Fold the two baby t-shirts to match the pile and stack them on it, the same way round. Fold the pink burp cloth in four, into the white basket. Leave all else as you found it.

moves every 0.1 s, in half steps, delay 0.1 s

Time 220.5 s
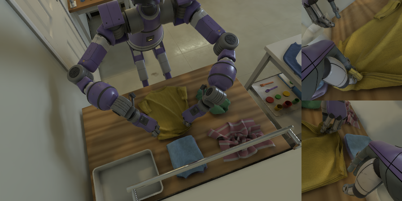C559 R477694326500600499593500463028t515525624i521569625m504569625r488569622e394650377 L524710339495600498591506541000t513457624i522449626m502451626r488457619e575656415

R532490568502474501500
R537490570502476501500t500499500i500501500m500501500r500501500
R543494573502476501500
R545496572500476500500
R546498570500478500500
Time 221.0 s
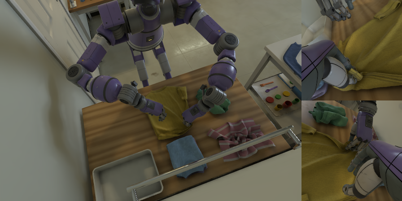C559 R485692343499600499598500483030t515525624i521569625m504569625r487570622e394649377 L524710339495600498591505541000t513457624i522449626m502451626r488457619e575656415

R545498566502478501500
R545500564502480499500
R546502562501480498500e529502486
R549504561500480500500
R552504562500480500500
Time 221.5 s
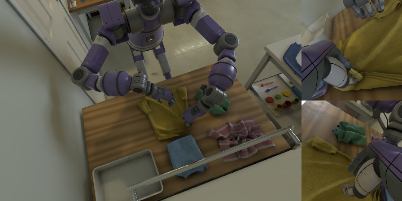C559 R497692361500600499600500502030t515524624i521569625m504570625r487570622e401651374 L524710339495600498591505541000t513457624i522449626m502451626r488457619e575656415

R553506560500482500500
R553508558500482500500
R556510557502484501500
R553512554501484498500
R550514549501486498500
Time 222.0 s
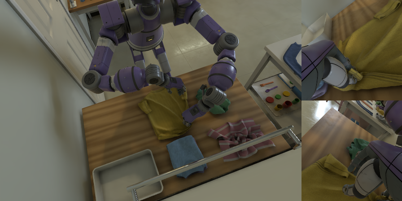C559 R511693377500600499598501519030t515524624i521569625m504570625r487570622e414654369 L524710339495600498591505541000t513457624i522449626m502451626r488457619e575656415

R547518546500486500500
R541524537500488500500e547512496
R532530526500492500500e534512500
R521530519e522514503
R515526513501498498500
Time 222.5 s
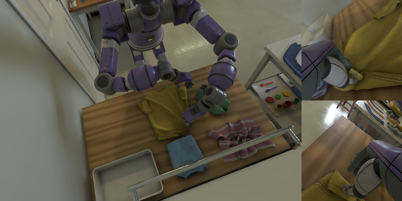C559 R523700389500600499595501531030t515524624i521569625m504570625r487570622e428659368 L524710338495600498591505541000t513457624i522449626m502451626r488457619e575655415

R508514507501498498500
hold
R500500500
hold
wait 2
R500504500
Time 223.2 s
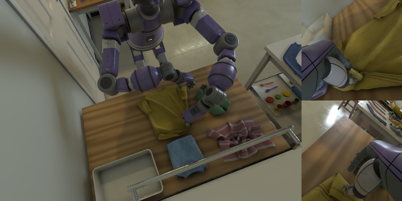C559 R524703390500600500595500532030t515524624i521569625m504570625r487570622e429660369 L524710339495600498591505541000t513457624i522449626m502451626r488457619e575655415

R500508500499500502500t500499500i500501500m500501500r500501500
R502514501
R501518502499500502500t500498500i500502500m500502500r500502500
R501522502499500502500r500501500
R501522502499500504500t500498500r500501500
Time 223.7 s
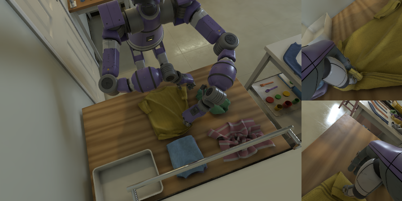C559 R524706390499600499595501532033t515523624i521571625m504571625r487572622e430661369 L524710339495600498591505541000t513457624i522449626m502451626r488457619e575655415

R501522502
R501520502499500502500i500501500m500501500r500501500
R501516502
R502510501499500502500
R500504500
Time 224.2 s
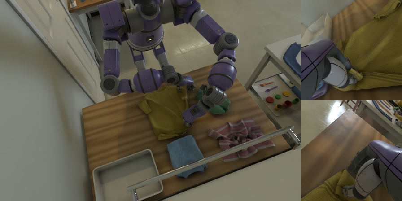C559 R525711391497600499595503532036t515522624i521572625m504572625r487573622e431664370 L524710339495600498591505541000t513457624i522449626m502451626r488457619e575655415

hold
hold
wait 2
R500504500
R500506500
R500508500
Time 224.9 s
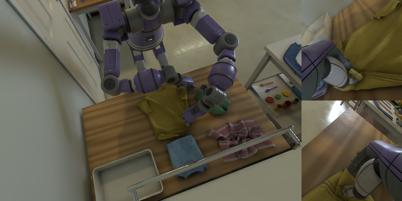C559 R525712391496600499595504532036t515522624i521572625m504572625r487573622e431664370 L524710339495600498591505541000t513457624i522449626m502451626r488457619e575655415

R500508500
R500508500
R500508500t500501500i500498500m500498500r500499500
R498510499t501506499m500498499r500495500
Rt501514498i500493499m500496499
